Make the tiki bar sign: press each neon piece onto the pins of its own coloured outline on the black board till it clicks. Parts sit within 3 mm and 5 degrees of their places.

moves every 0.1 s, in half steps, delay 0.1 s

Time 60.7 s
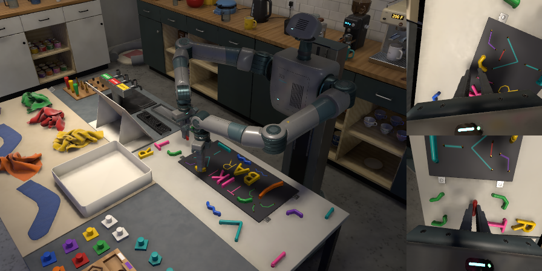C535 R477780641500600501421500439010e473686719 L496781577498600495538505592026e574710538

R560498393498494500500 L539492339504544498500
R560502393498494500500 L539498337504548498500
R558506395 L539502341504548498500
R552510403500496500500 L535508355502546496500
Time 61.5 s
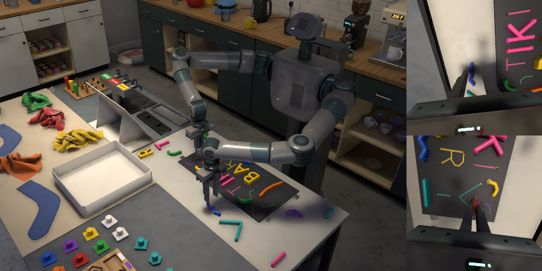C535 R494783609500600501424501435010e471686684 L507783528500600500577500564041e592709520

hold
L502500496
hold
hold
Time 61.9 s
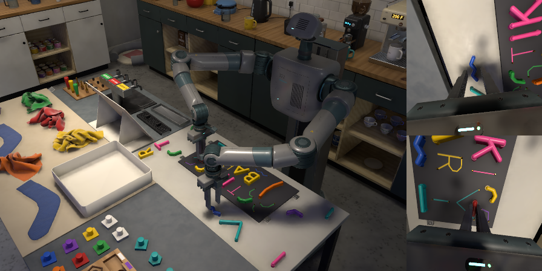C535 R495785607500600500425500434010e471687683 L508785525500600500579500561041e593710520

hold
hold
hold
R502498502 L502498504
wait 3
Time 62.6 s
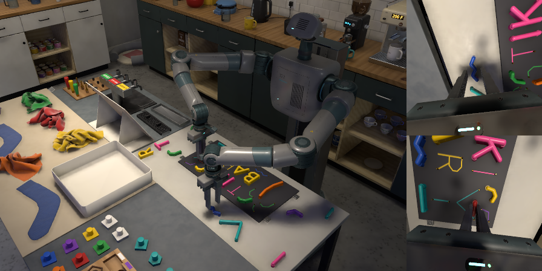C535 R495785607500600500425500434010e471687683 L508785525500600500579500561041e593710520

R502508502 L502512500
R502518502 L502526500
R502526502 L502536500
R502526500 L502534500500500502500
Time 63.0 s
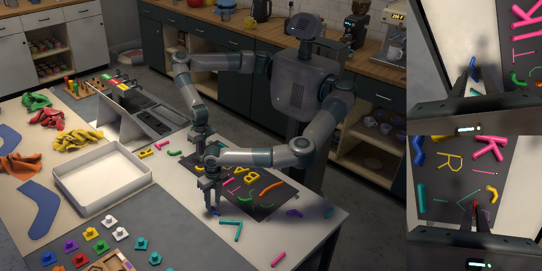C535 R495788607500600500425500434010e471688683 L508789525500600500579500561041e592712521

R502530500 L504526500
R502534500 L504518500
R502536502
R502540502 L500504500500500500466
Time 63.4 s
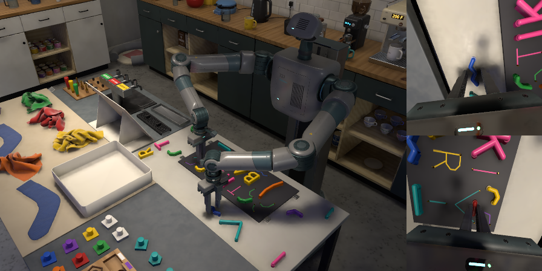C535 R495790607499600500425499434010e471690682 L508792526499600500579500561041e593714521

R502544502
R502542502
R502526502
R502510502
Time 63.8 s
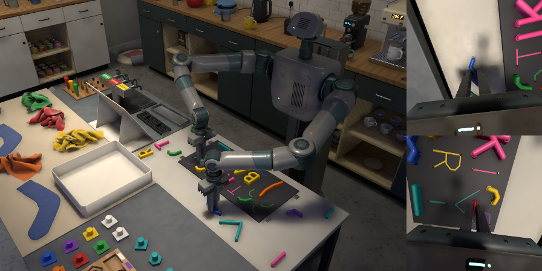C535 R495790607500600500425500434010e471691682 L508792526500600500579500561017e592714521

R502506502
hold
R502506502 L504502500
hold
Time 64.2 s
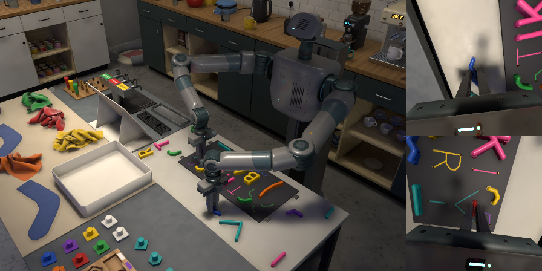C535 R495790607500600500425500434010e471691682 L508792525500600500579500561017e592714521

hold
R502504502502500498510 L504484500
R502502502502500498507 L506462502
L520440518
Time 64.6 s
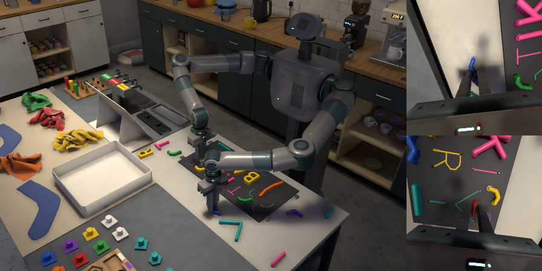C535 R495791607501600500425501434017e471691682 L508791525500600500579500561017e593713520

R504490500 L541430537
R504478502 L569442567
R500466502e500480504 L592460588
R484456508500494500500e500472514 L606478602502498498500
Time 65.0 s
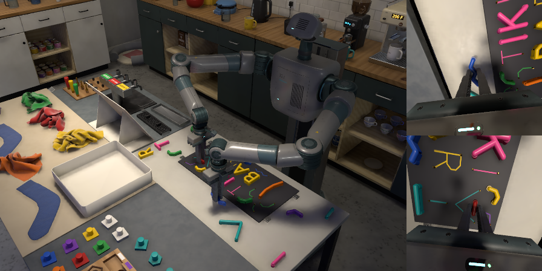C535 R495788607501600501425501434017e471689683 L517781535499600499579501561017e600708515

R466452515500484500500 L614490608
R441460527500472500500 L614496610502498498500
R423470538500462500518 L614500610502498498500
R409484544500452502500 L614500610
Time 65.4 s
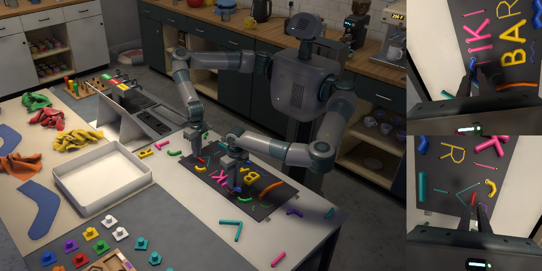C535 R486782611501600501435501424023e471685690 L536779553499600499579501562017e609709510

R405492544498444502500 L614500610502498498500
R405500544500440502500 L614502612502498498500
R405504544500440500500e501506538 L614504608
R415510542500446500500 L604510600502498498500
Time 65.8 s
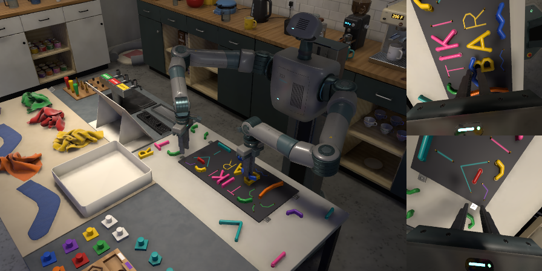C535 R470781618501600500464500407035e471686699 L555780571499600499578501563017e612712509

R425514536500452502500 L592516586
R445518527500462502500 L569524567
R462522517500470502500 L549528545
R482516508 L529520525
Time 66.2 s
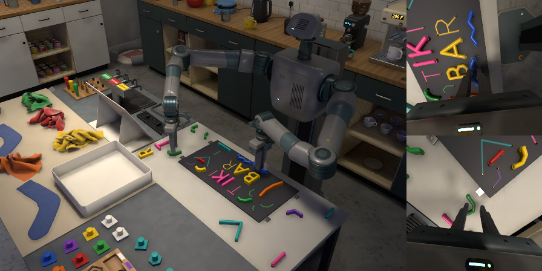C535 R458784623501600500488500401035e471689703 L567783584499600500578500563017e610717511

L514512512
hold
hold
hold
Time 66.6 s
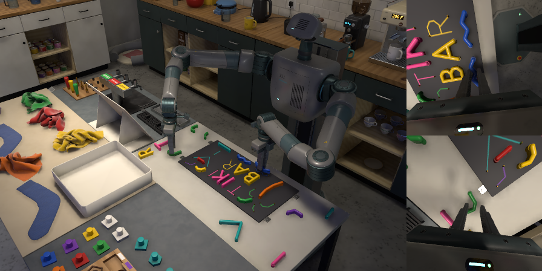C535 R457786624500600500491500400035e471689703 L569785585500600500578500563017e610719511

hold
hold
R502496500500498500500
L502498498
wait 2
R502498500
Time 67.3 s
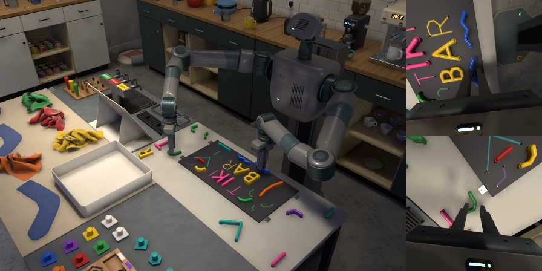C535 R457785624500600500492500400035e471689703 L569785585500600500578500563017e610719511

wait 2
R502512500500502500500 L504510500500498500500
R502526500 L504518500
R502536502 L504526500
R502534500 L502524500e506514502
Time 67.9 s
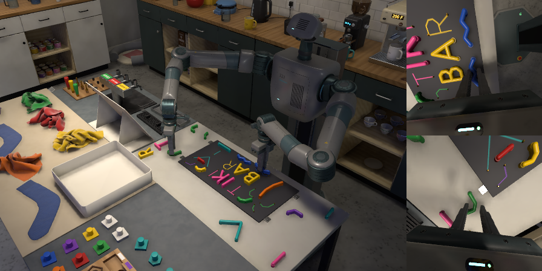C535 R457789624500600500491500400035e471691702 L569787585500600500577500564017e611720511

R502526500 L502528502498498502500e502514504
R504518500 L502530502
L502530502496500504500
R502502500500500502465 L502532500498500504500
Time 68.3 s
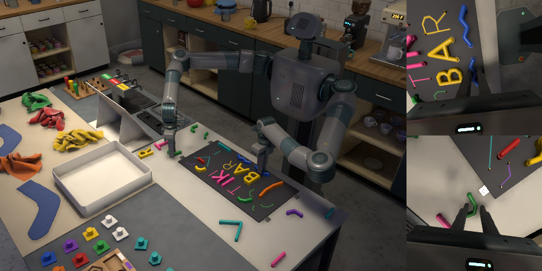C535 R458793624500600500491500400035e470693702 L569790585499600499577502564017e611722512

L502536500
L504534500
L504522500
L504508500
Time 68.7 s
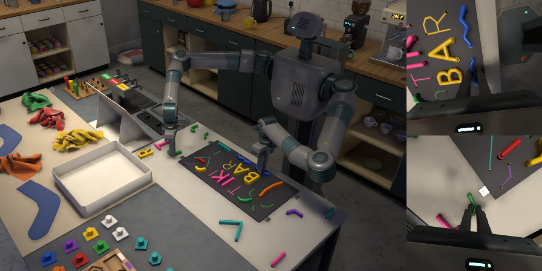C535 R458793624500600500491500400013e470693701 L569790585497600498577504564017e611722512

L504506500
hold
hold
hold
R502480500 L502504500502500498510
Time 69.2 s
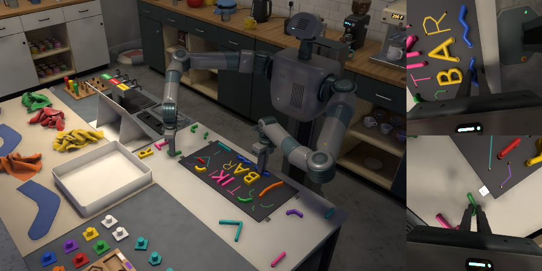C535 R457793624500600500491500400013e470693702 L569790585497600498577504564017e611722512

R504460498 L502502500502500498508
R516434486
R535424473 L504492502
R565432447e501462456 L504478502
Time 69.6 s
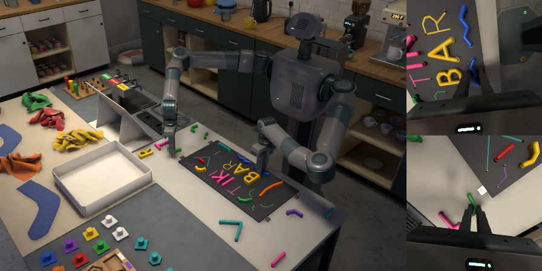C535 R459785622499600500491500400013e471689702 L569791585498600499577503564025e611722512

R588452422 L504462496500498500500
R604474408 L501448470500492500500
R612486402 L501442440500484500500
R616494400 L502450402500472500500
